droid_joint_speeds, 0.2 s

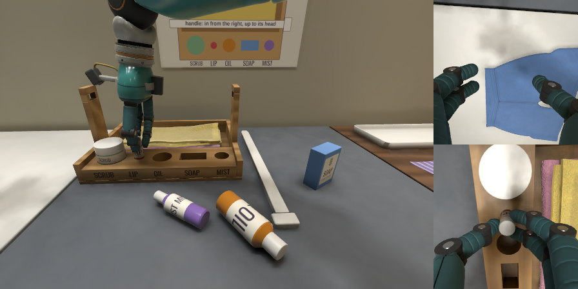R joints 104 16 -77 52 90 -76 63, 571 90 831, 1 15 -99, 99 -10 0, 8, tips 0 -14 146, 12 13 146, -12 10 146. L joints 97 82 -68 98 -81 92 -146, 504 330 968, 0 1 -100, -100 9 0, 65, tips 0 41 145, 12 -41 147, -12 -41 146. Torso joints 431. Base. Head -9 26. Camera 194 -14 997, 89 -14 -43, -15 -99 0

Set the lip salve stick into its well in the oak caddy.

[-0.01, -0.01, 0.00, -0.02, -0.01, 0.01, -0.01, 1.00, 0.000, -0.005, 0.003, 0.000, 0.009, 0.005, 0.000, 0.009, 0.003, 0.00, 0.00, 0.00, 0.00, 0.00, 0.00, 0.00, 0.48, 0.000, 0.000, 0.000, 0.000, 0.000, 0.000, 0.000, 0.000, 0.000, 0.000, 0.000, 0.000, 0.00, 0.00, 0.00]
